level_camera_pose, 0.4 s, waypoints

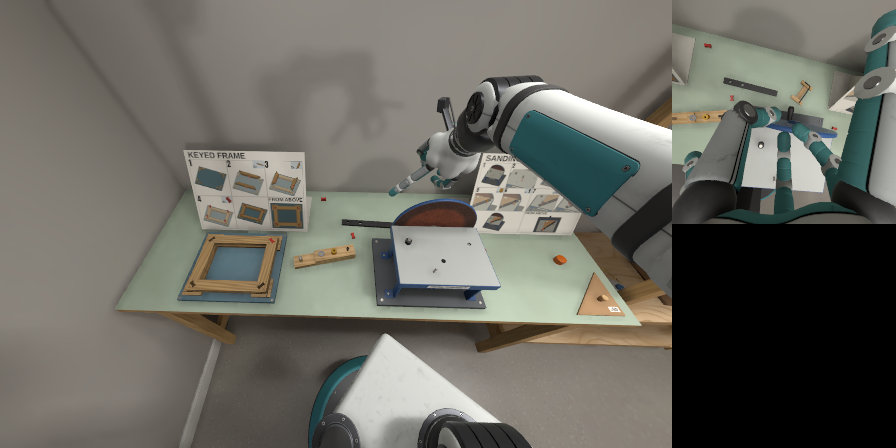R 241 366 442, 5 86 51, 74 31 -60, 22, tips 0 -20 147, 113 -37 129, 11 15 147, -11 15 147, -113 -37 129. Base. Camera 735, 0 80 60, 100 0 0
R560592360505586551574531440022t500500500i500500500m500500500r500500500l500500500 B500500500

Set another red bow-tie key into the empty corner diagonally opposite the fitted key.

R599594358518586548537540416022t500501500i500501500r499500500
